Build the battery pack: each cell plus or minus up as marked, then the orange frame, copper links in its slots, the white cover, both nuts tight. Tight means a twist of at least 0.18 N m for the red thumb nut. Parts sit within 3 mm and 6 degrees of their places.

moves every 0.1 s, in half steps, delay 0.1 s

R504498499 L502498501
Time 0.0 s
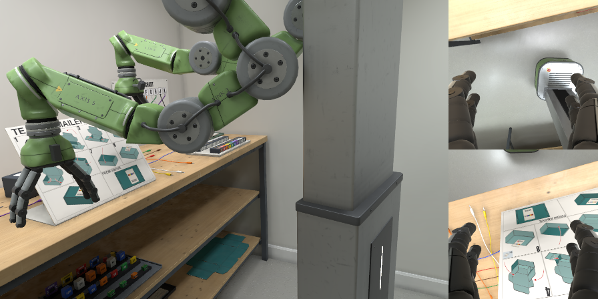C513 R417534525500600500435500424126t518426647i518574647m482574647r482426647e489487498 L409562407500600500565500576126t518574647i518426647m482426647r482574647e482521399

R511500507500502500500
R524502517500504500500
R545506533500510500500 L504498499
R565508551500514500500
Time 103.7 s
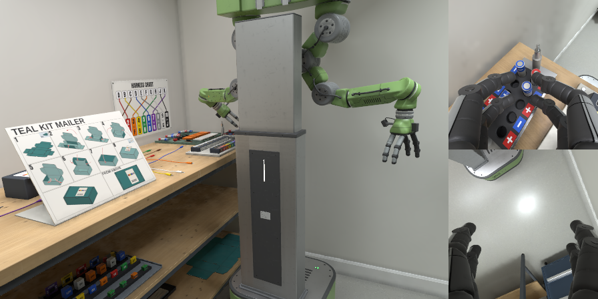C513 R664584552500600500586500550126t518426647i518574647m482574647r482426647e606524602 L512568732569569522517513402021t519519646i518481646m482481646r482519646e518515661

L491486516530546520500
L493492517530548520500
L493494519530550519500
L495492519532554519500m500499500
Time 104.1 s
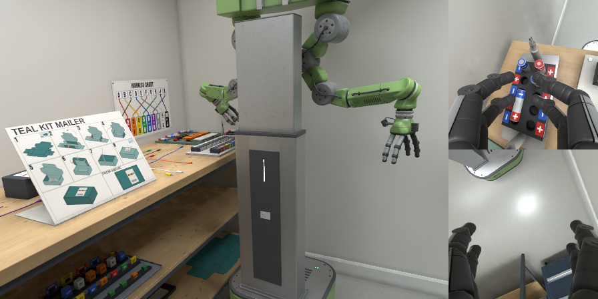C513 R664584553500600500586500550126t518426647i518574647m482574647r482426647e606524602 L511565736564575515481534408023t519519646i518481646m482481646r482519646e516515665

L495492517535558518500
L495494517535560516500
L497494518534560513500
L500492516534564513500
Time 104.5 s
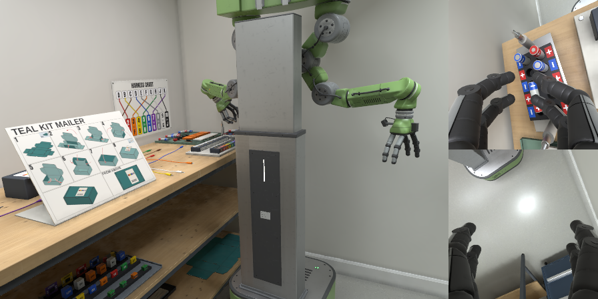C513 R664584553500600500586500550126t518426647i518574647m482574647r482426647e606524602 L509564741558581507437551441023t519520646i518480646m482480646r482519646e513517672

L498492514534566511500
L498492514535566507500e494488523
Re500496500 L499494512536568504500e492478523
L499494510535568501500
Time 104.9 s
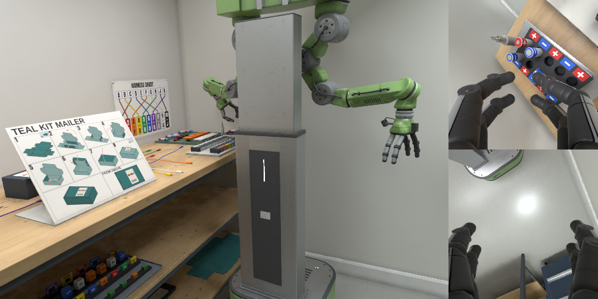C513 R664584553500600500586500550126t518426647i518574647m482574647r482426647e606523602 L509563744555584501416554493023t519520646i518480646m482480646r482519646e512514677

L500494508534568499500
L498492508534568497500
L498494506535566493500
L497494503534564490500
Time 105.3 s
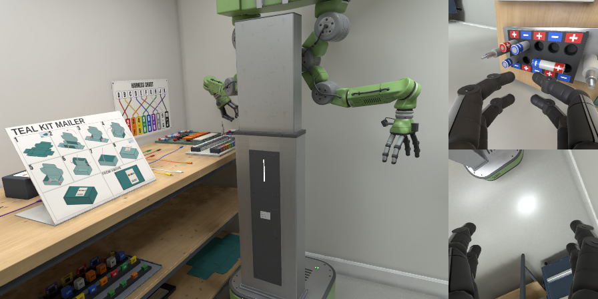C513 R664584553500600500586500550126t518426647i518574647m482574647r482426647e606523602 L508561746555583494428550549023t519520646i518480646m482480646r482519646e510513682

L496494501534564489500
L494494500532562488500
L494496500531560486500
L492496500531558484500
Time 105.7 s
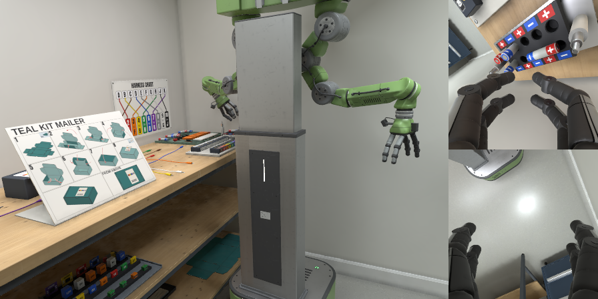C513 R664584553500600500586500550126t518426647i518574647m482574647r482426647e606523602 L508561746557581488460540583023t519520646i518480646m482480646r482519646e508510686

L490500499529554483500
L490504499528550483500
L490508499528546483500
L490514499525544484500
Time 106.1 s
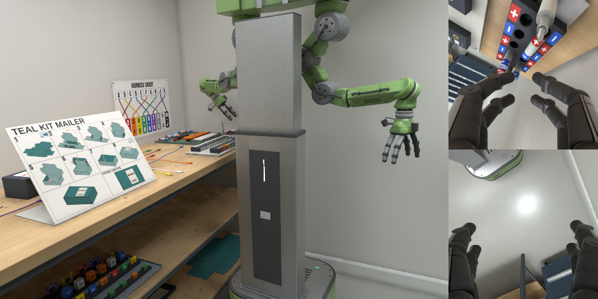C513 R664584553500600500586500550126t518426647i518574647m482574647r482426647e606523602 L506561746562576481502522597023t519520646i518480646m482480646r482519646e504505691

L490518499523540483500
L492522498521536485500
L496526499515522492500
L499526498507508496500
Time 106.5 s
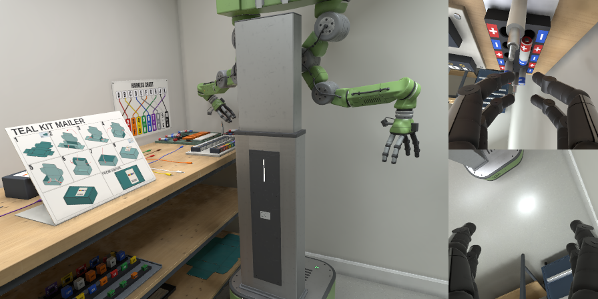C513 R664584553500600500586500550126t518426647i518574647m482574647r482426647e606523602 L504565746564572474534503594023t519520646i518480646m482480646r482519646e500504697

L501516496502502499500
L501504498
hold
hold
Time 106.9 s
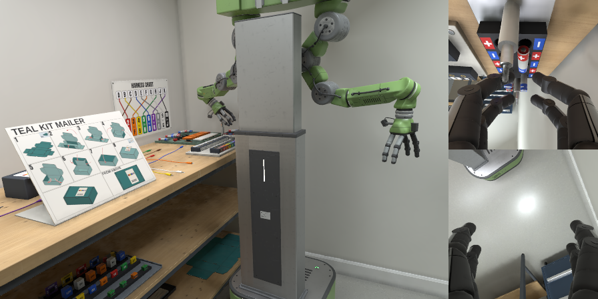C513 R664584553500600500586500550126t518426647i518574647m482574647r482426647e606523602 L503569747565571474538500593023t519520646i518480646m482480646r482519646e500507698

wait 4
L499498496
hold
hold
hold
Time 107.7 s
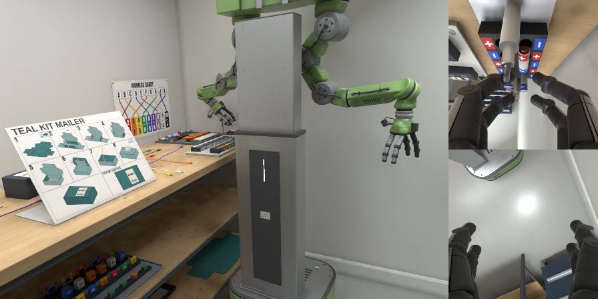C513 R664584553500600500586500550126t518426647i518574647m482574647r482426647e606523602 L503569746565572474537500593023t519520646i518480646m482480646r482519646e500507697

L501504498
L501510498
L501520498
L501528498
L501528498
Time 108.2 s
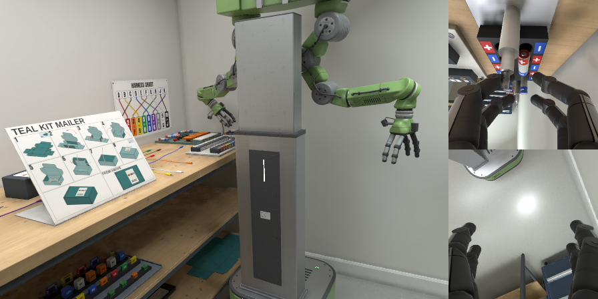C513 R664584553500600500586500550126t518426647i518574647m482574647r482426647e606523602 L503571746565572474537500593023t519520646i518480646m482480646r482519646e500509698

L501524498
L501520498499500502500
L502516499
L501510498
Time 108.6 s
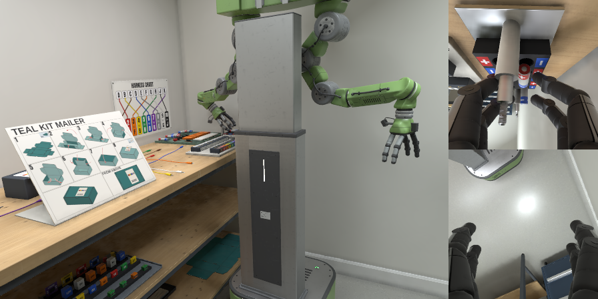C513 R664584553500600500586500550126t518426647i518574647m482574647r482426647e606523602 L503578746564572474538500593023t519520646i518480646m482480646r482519646e500513698

L501506498
L501502498
hold
hold
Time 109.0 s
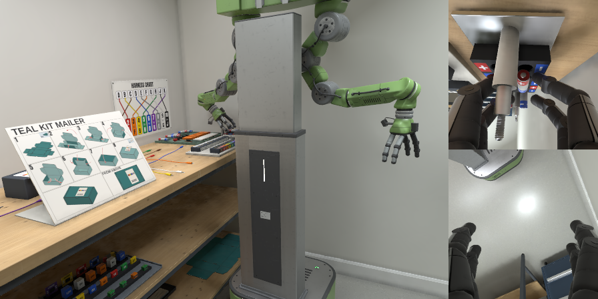C513 R664584553500600500586500550126t518426647i518574647m482574647r482426647e606523602 L503579746564572474538500593023t519519646i518481646m482480646r482519646e500514698

Lt500498500i500502500m500502500r500498500
Lt500496500i500504500m500504500r500496500
hold
Lt500496500i500504500m500504500r500496500
Lt500496500i500504500m500504500r500496500
Lt500501500i500499500m500504500r500496500
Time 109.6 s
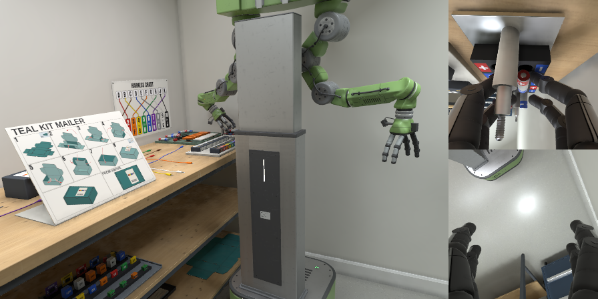C513 R664584553500600500586500550126t518426647i518574647m482574647r482426647e606523602 L503579746564572474537500593016t519516647i518484647m482484646r482515646e500514698

Lt500501500m500504500r500496500
Li500499500m500504500r500496500
Lm500504500r500496500
Lm500504500r500496500
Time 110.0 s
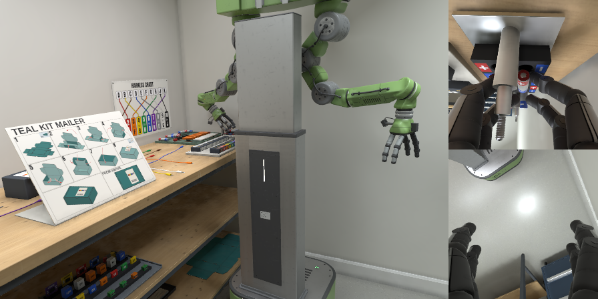C513 R664584553500600500586500550126t518426647i518574647m482574647r482426647e606523602 L503579746564572474537500593017t519516646i518483647m482488646r482511646e500514698

Lm500505500r500495500
Lm500505500r500495500
Lt500499500i500501500m500501500r500499500
Lt500488495i500518493m500516491r500484491
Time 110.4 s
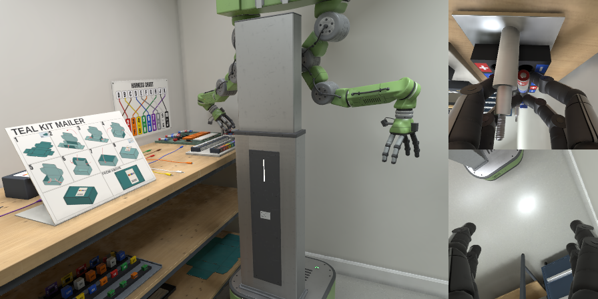C513 R664584553500600500586500550126t518426647i518574647m482574647r482426647e606523602 L503579746564572474537500593017t519516646i518483647m482493647r482507647e500514698

Lt500477488i500533482m500531479r500469479
Lt500470482i500542472m500539469r500461468
Lr500462470
L501492498m500538471
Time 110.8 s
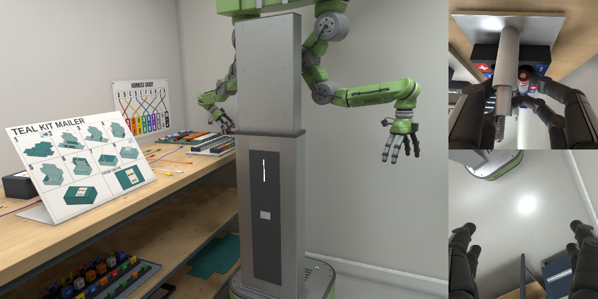C513 R664584553500600500586500550126t518426647i518574647m482574647r482426647e606523602 L503579746564572474538500593011t519513645i518486645m482495645r482504645e500514698

L501484498t500472484
L501474498
L501466498
L501462498
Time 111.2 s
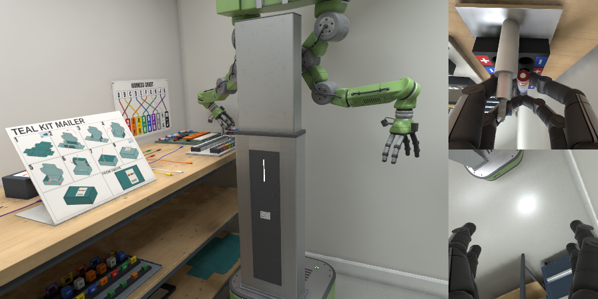C513 R664584553500600500586500550126t518426647i518574647m482574647r482426647e606523602 L503575746564572474537500593011t519513645i518486645m482495645r482504645e500512698

L501464496
L501470498
L501480498
hold
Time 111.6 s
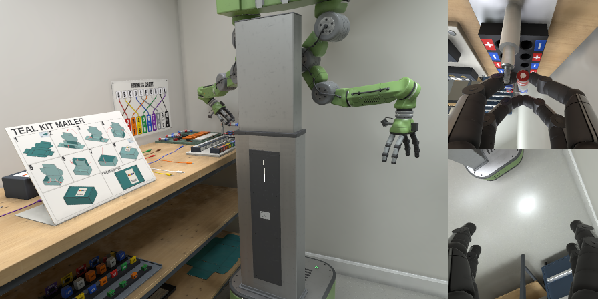C513 R664584553500600500586500550126t518426647i518574647m482574647r482426647e606523602 L503569746564572474537500593011t519513645i518486645m482495645r482504645e500507697

hold
L501498498
hold
L501496498
L501486498
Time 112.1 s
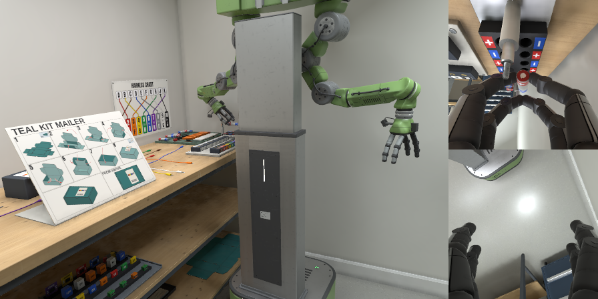C513 R664584553500600500586500550126t518426647i518574647m482574647r482426647e606523602 L503568746564572474538500593011t519513645i518486645m482495645r482504645e500506698

L501474498
L503472497499498502500
L505476497495494505500
L509480498488484513500
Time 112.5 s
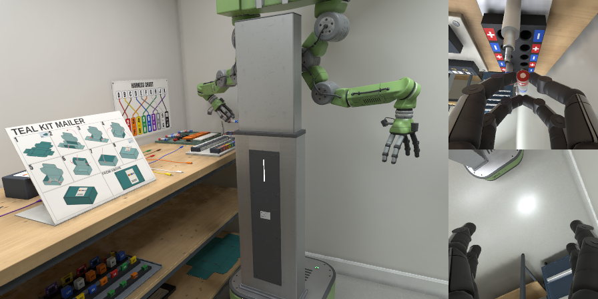C513 R664584553500600500586500550126t518426647i518574647m482574647r482426647e606523602 L504563746564573474535503594011t519513645i518486645m482495645r482504645e501502697

L513484499482476520500
L515490498479470523500
L515494500477468525500
L516496500477464525500
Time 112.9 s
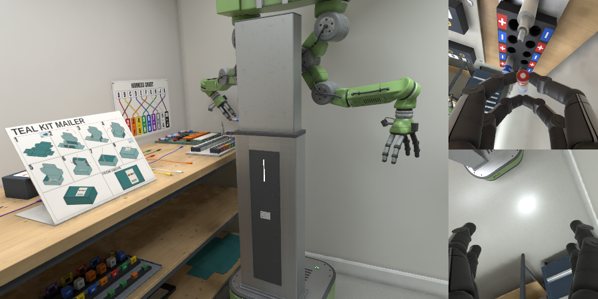C513 R664584553500600500586500550126t518426647i518574647m482574647r482426647e606523602 L506561747557578475516519597011t519513645i518486645m482495645r482504645e504501695

L515500500479462525500
L515502500478458527500
L515502500476454527500
L515502500477454525500
